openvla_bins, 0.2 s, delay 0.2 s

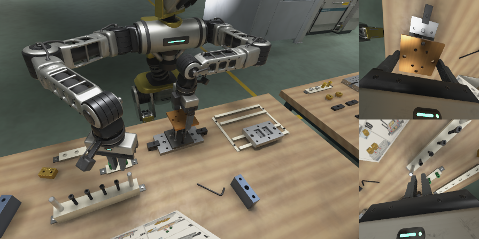R -170 128 522, -8 71 70, -99 -13 2, 13. L 11 -11 708, -8 71 70, 40 67 -63, 94. Base. Camera 627, 8 -71 -70

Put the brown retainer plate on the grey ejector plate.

128 128 128 128 128 128 29 128 129 129 128 128 128 194 128 128 128
